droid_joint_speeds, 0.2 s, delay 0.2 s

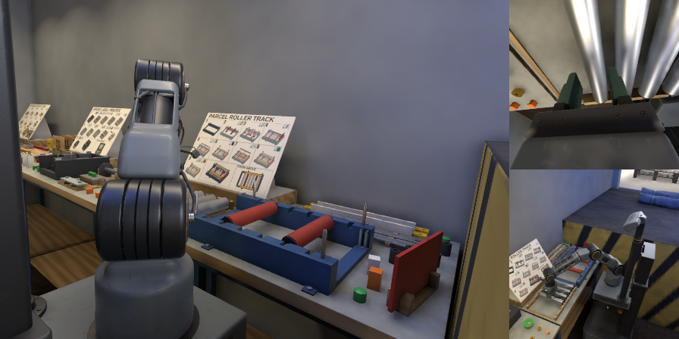R joints -48 42 71 0 67 50, 433 418 74, 0 0 -100, -3 -100 0, 44. Torso joints 434. Base. Camera -189 -356 299, 81 56 -17, 58 -81 6

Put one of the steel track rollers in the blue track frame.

[0.00, 0.11, 0.09, 0.00, -0.20, 0.00, 0.53, 0.000, 0.000, 0.000, 0.00]
